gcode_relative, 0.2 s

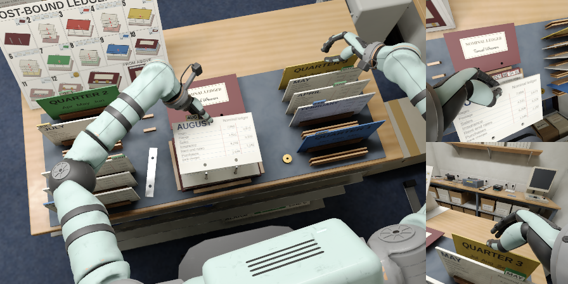R 556 -332 174, 14 61 -78, 99 -9 11, 14, tips 13 26 105, 18 53 105, 3 53 105. L 445 3 136, -68 -60 -42, -46 -9 88, 0, tips 17 -46 96, 17 -56 106, 3 -53 105. Base. Camera 57 90 1132, 32 -8 -95, -21 -98 1

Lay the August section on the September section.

T2 G91 G1 X-5.8 Y0.6 Z-7.0 A-1.4 B0.3 C0.5 S0.0
